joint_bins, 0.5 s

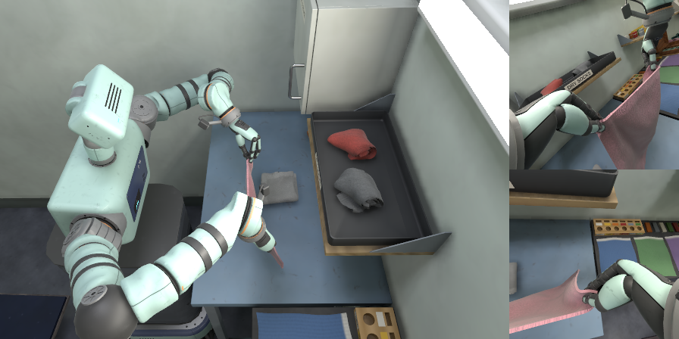R joints 137 78 -114 113 141 -78 124, 452 -172 304, -24 57 -78, 62 -53 -58, 0, tips 13 31 104, 18 40 105, 3 38 105. L joints 75 58 -31 133 97 -97 101, 431 60 331, 8 -39 -92, -92 32 -21, 0, tips 13 -35 105, 18 -42 106, 2 -39 106. Torso joints 225. Base. Camera 464 -589 1072, -2 63 -77, 100 0 -2

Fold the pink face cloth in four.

136 139 126 154 113 132 147 0 128 128 128 128 128 128 128 128 128 124 130 118 149 113 122 143 0 128 128 128 128 128 128 128 128 128 128 128 128 128
